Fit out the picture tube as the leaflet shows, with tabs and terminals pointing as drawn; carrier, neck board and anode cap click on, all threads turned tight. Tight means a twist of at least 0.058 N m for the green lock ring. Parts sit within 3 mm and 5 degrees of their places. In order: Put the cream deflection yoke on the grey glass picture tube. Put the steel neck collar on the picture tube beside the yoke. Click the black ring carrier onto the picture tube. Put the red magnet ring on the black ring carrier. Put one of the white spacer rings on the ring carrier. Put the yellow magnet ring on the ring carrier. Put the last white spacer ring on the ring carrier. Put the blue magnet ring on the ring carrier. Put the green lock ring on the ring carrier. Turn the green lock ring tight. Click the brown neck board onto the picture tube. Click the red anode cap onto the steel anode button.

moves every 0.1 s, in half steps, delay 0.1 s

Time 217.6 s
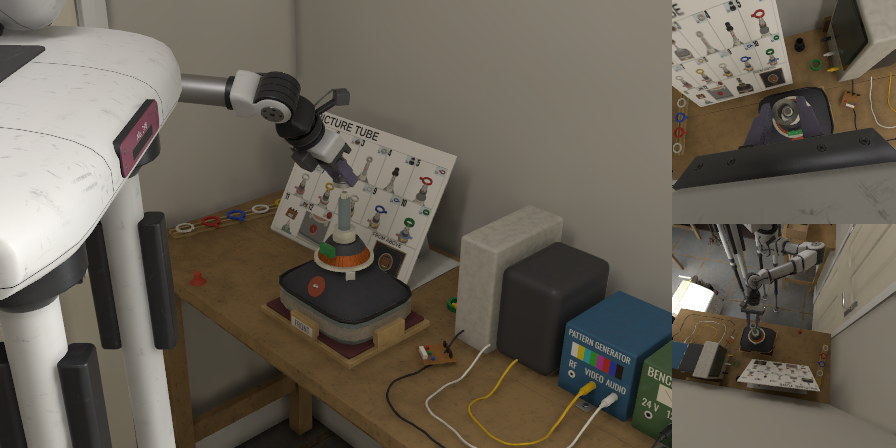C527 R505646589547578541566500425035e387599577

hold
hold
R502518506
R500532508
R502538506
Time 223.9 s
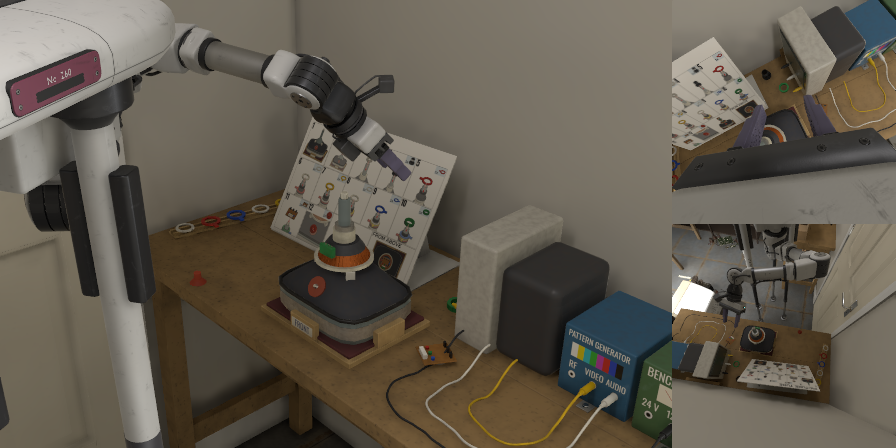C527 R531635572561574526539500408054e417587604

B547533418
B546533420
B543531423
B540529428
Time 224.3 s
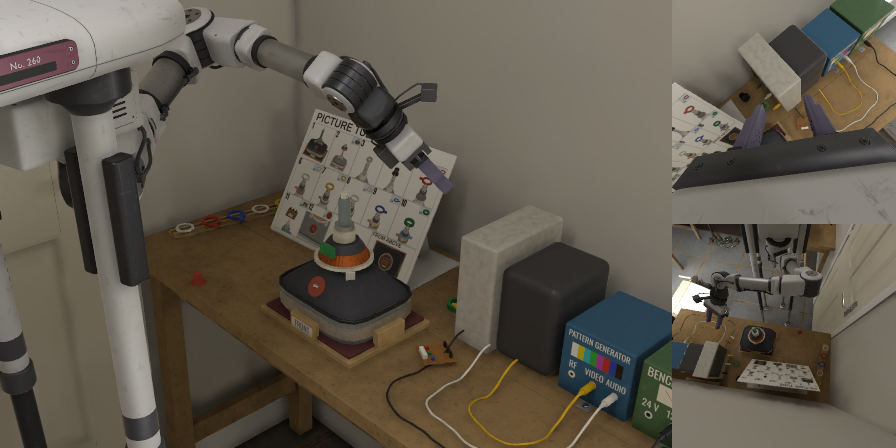C527 R547635559566575511517500401054e444587616

B536526436
B531524444
B526520454
B520515464
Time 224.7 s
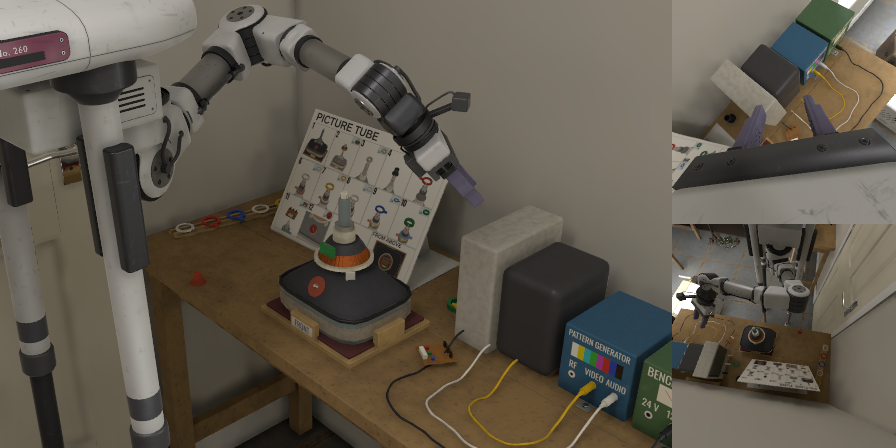C527 R557635547567575501501500400054e464587620

B513510475
B507506486
hold
hold
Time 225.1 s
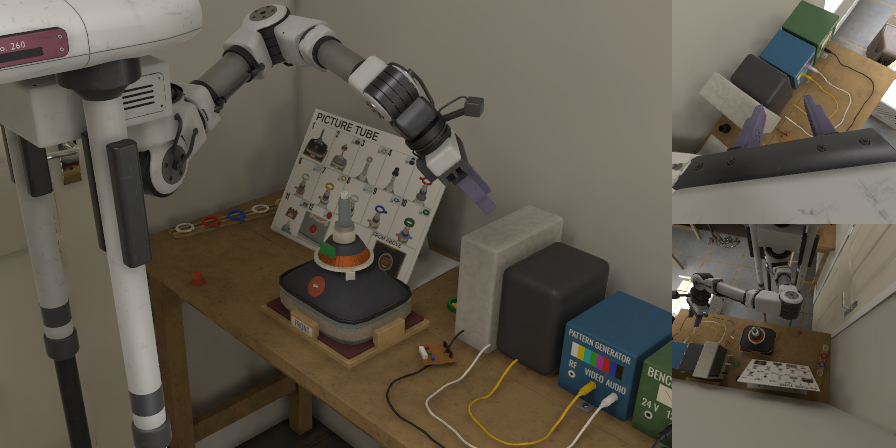C527 R559635543567574497496500400054e471587620

hold
hold
hold
R501500504500498500500
R512496524500490500500e503508501
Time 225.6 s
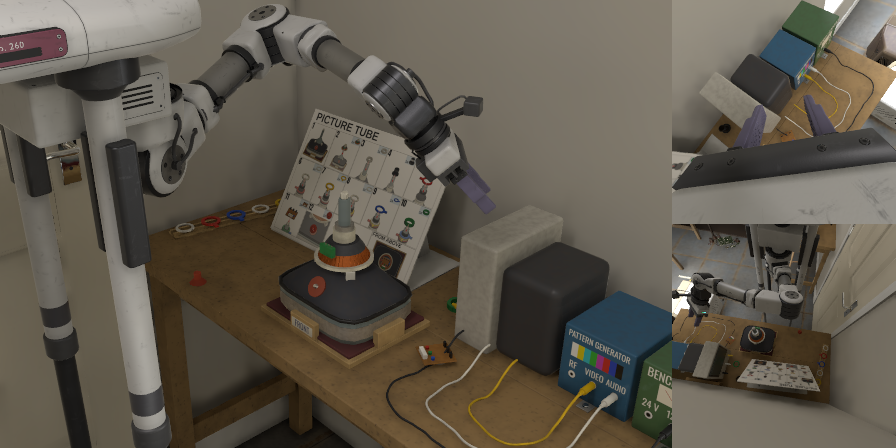C527 R559635543567574497496500400054e470587620

R526494549500478500500e508528506
R543498577501470502500e505532511
R553506597499468503500e500522508
R554512607501468502500
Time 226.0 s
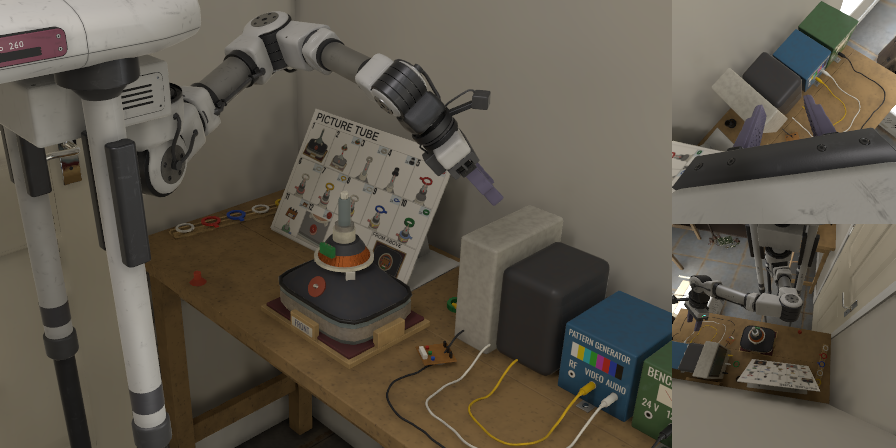C527 R565635554566575508511500401054e471592622

R549518608500470500510
R541524611500472500500
R535528613500472500500
R527532613500472500500
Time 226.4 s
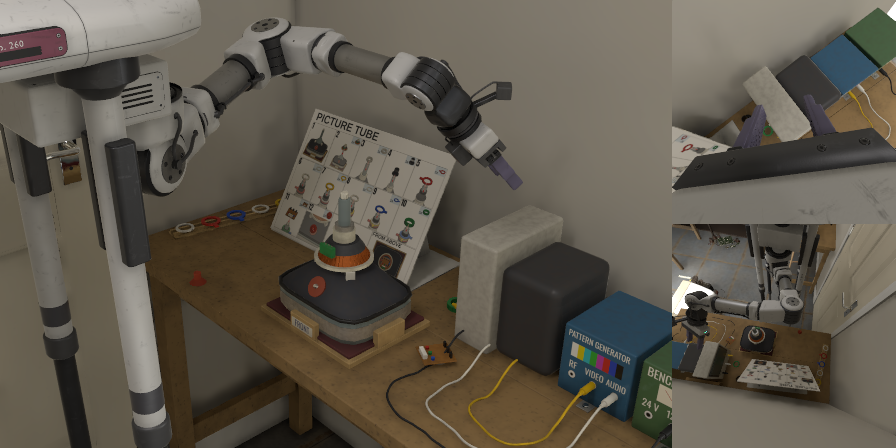C527 R575639577562576520531500405056e469595624

R520538611500472500500
R511546610500472500500
R504552608500472500500
R496564602501474502500
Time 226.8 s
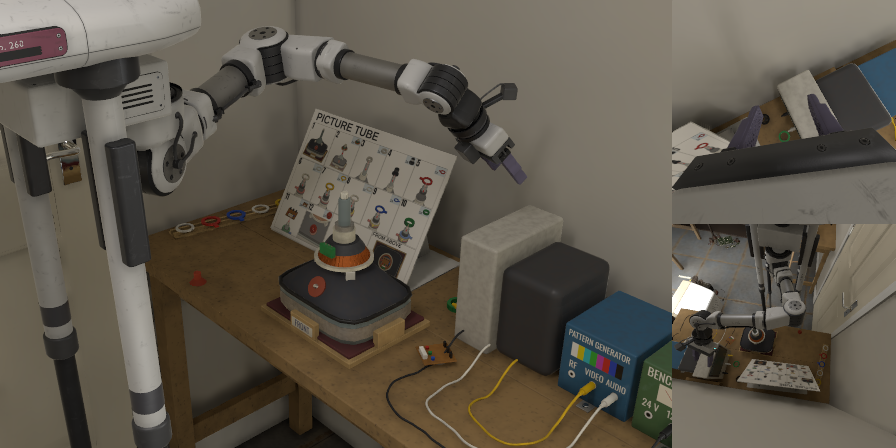C527 R578647599557576532549500413064e467600627

R491572593501474502500
R486582582500474500500
R484590570500476500500
R485600553498478501500
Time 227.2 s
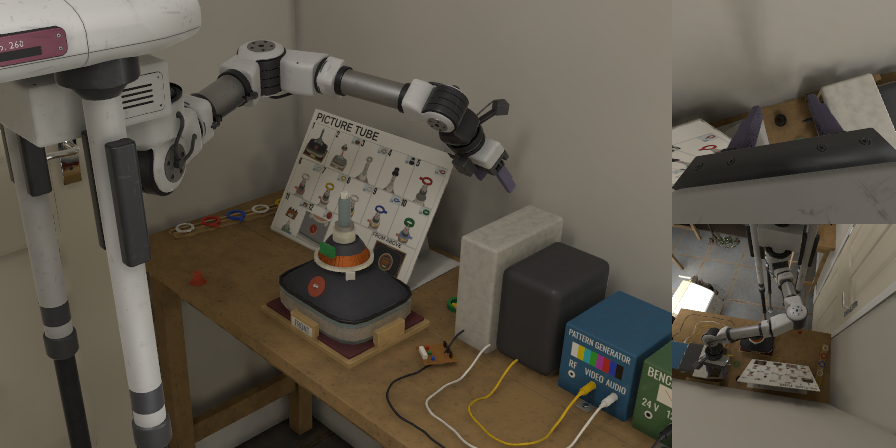C527 R576662617550576541564500423064e464608629

R489602537498480501500
R491586519500486500500
R497560509502490499500e511528496
R499530503e507508496
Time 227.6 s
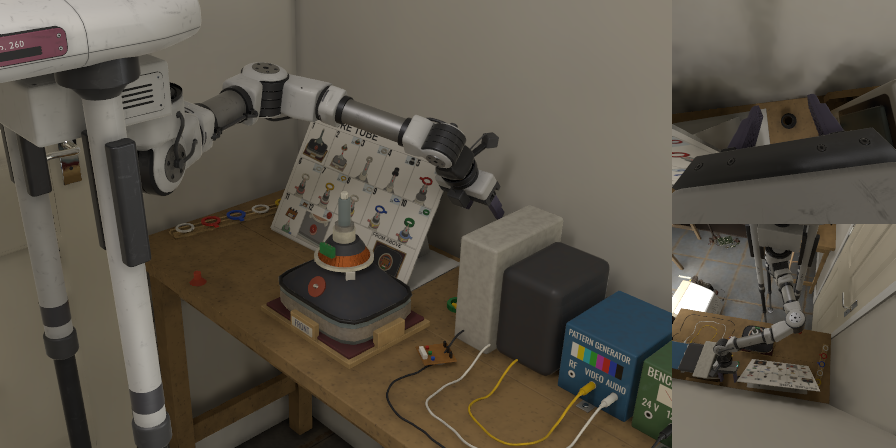C527 R574680624544577547573500431064e466618629

R500510500500498500500e503500501
hold
R500498500
hold
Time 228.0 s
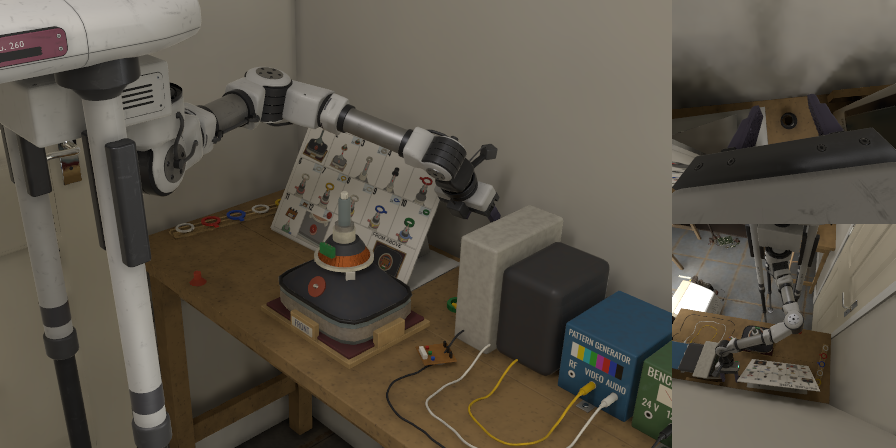C527 R574683624543577548574500432064e466618629

R499508498499504503503
R499520496497510503500
R497536497497512503500
R497548499499508503500
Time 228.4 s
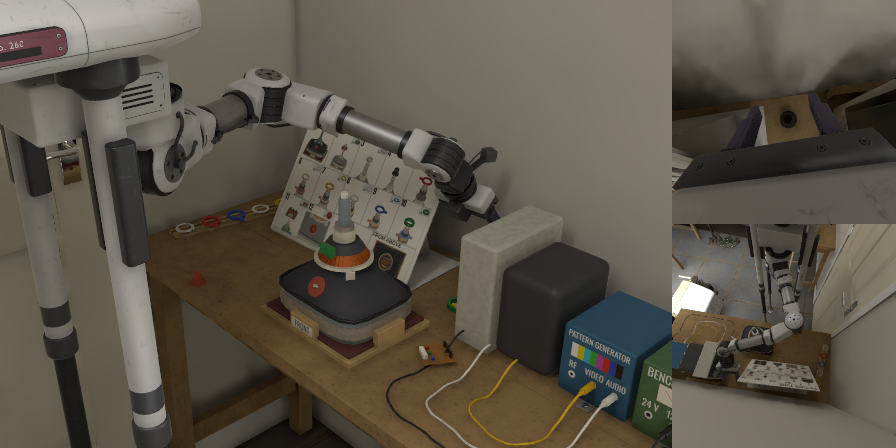C527 R574686623545578544570500429067e465619629

R499556498498504501500
R501558497
R500556500
R500556500
